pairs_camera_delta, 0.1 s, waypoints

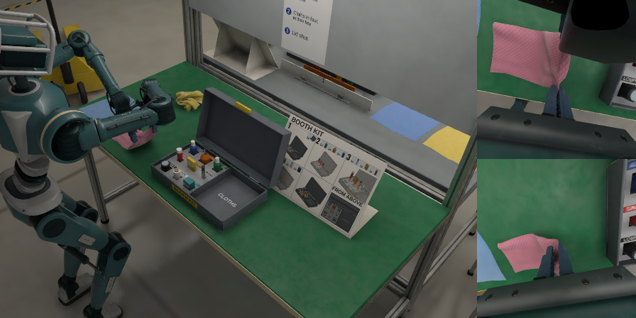R -365 -128 1993, -6 78 63, 68 49 -54, 10. L -436 -83 1942, 9 67 73, 69 49 -53, 3. Base. Camera 2094, 1 -76 -65

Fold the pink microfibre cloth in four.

R: position x=-2 y=-9 z=-7 rotation rx=+1.5 ry=-0.5 rz=+0.7 grip=-3 | L: position x=-2 y=-11 z=-6 rotation rx=-0.3 ry=-1.2 rz=+1.5 grip=-1 | base forward=+0 left=+0 turn_left=+0.0
